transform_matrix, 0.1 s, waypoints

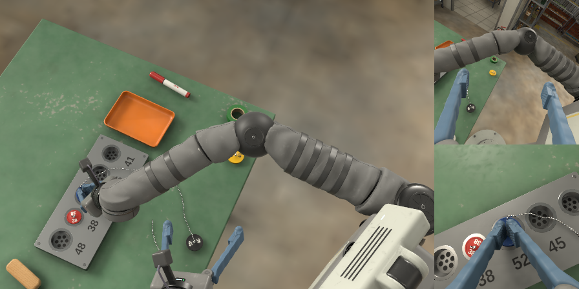R 688 124 45, 59 0 -81, 1 -100 0, 0. L 326 102 418, 36 -83 -44, -82 -50 27, 124. Camera 149 378 1475, 24 -37 -90, -76 -65 7
right matrix: 0.811 0.006 0.586 0.688 0.005 -1.000 0.002 0.124 0.586 0.002 -0.811 0.045; gripper: 0.000
left matrix: 0.446 -0.821 0.356 0.326 -0.262 -0.500 -0.825 0.102 0.856 0.275 -0.438 0.418; gripper: 0.124

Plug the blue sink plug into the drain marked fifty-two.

right matrix: 0.809 0.010 0.587 0.689 0.009 -1.000 0.004 0.124 0.587 0.002 -0.809 0.044; gripper: 0.016
